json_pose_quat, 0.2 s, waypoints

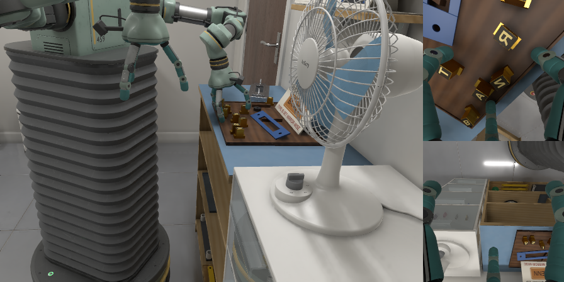R 384 -240 199, 0 0 -100, 0 100 0, 142, tips 0 -82 147, 71 41 147, -71 41 147. L 446 161 31, 22 12 -97, 1 -99 -12, 114, tips 0 63 147, 57 -33 146, -54 -37 147. Base. Camera 772 -852 391, -32 85 -41, 93 37 5
{"right": {"position": [0.384, -0.240, 0.199], "rotation": [0.001, 0.000, -1.000, 0.000], "gripper": 0.142, "thumb": [0.000, -0.082, 0.147], "index": [0.071, 0.041, 0.147], "middle": [-0.071, 0.041, 0.147]}, "left": {"position": [0.446, 0.161, 0.031], "rotation": [0.060, -0.992, 0.003, -0.112], "gripper": 0.114, "thumb": [0.000, 0.063, 0.147], "index": [0.057, -0.033, 0.146], "middle": [-0.054, -0.037, 0.147]}, "base": [0.000, 0.000, 0.000]}

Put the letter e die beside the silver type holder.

{"left": {"position": [0.416, 0.145, 0.027], "rotation": [0.060, -0.992, 0.009, -0.108], "gripper": 0.120, "thumb": [0.000, 0.070, 0.146], "index": [0.058, -0.034, 0.146], "middle": [-0.060, -0.032, 0.147]}}
